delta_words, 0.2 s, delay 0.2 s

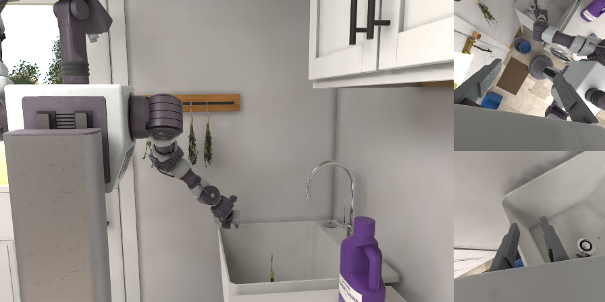R 13 566 1483, 16 62 77, 98 0 -20, 40. L -435 -198 1197, 29 94 16, 37 4 -93, 104. Camera 932, 0 15 99, 100 1 0

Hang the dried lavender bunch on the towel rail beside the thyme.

R right 64 down 28 near 76 tipaway 2 cw 2 L right 0 tipaway 0
